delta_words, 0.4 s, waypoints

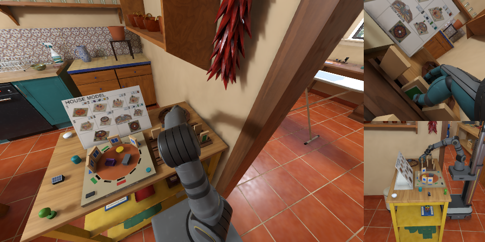R -82 538 562, -1 100 2, -47 -3 88, 29, tips 13 19 105, 18 60 105, 4 60 105. Base. Camera 614, 0 65 76, 100 0 0

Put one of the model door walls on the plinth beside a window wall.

R left 1 down 2 tipaway 0 close 10t501507501i500496501m499496501
